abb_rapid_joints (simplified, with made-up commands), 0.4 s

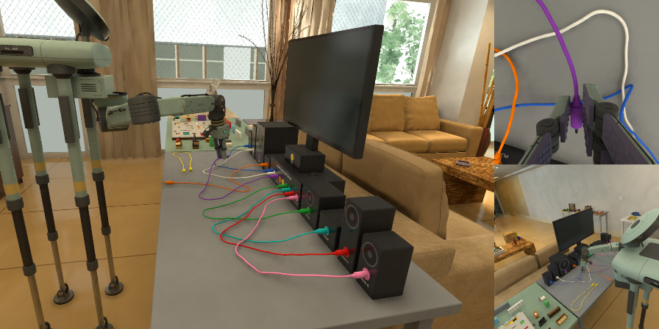R joints 69 103 -86 116 100 -78 20, 693 -50 84, 17 9 -98, -47 88 0, 13. Torso joints 587. Base. Camera 484 -1380 487, 23 92 -32, 97 -23 4
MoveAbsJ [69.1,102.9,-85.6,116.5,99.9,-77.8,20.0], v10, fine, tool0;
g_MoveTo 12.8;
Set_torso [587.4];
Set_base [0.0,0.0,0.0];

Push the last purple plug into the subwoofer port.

MoveAbsJ [50.6,105.2,-91.3,101.7,96.5,-77.6,46.7], v300, fine, tool0;
g_MoveTo 0.0;
Set_base [0.1,-0.3,0.0];
